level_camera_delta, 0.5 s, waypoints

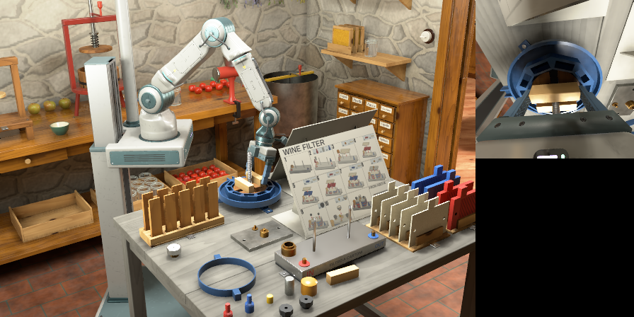R 48 801 1841, -23 96 -14, 54 0 -84, 93. Base. Camera 882, -1 37 93, 100 2 0

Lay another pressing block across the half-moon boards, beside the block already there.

R498513499500500500490 B500500500
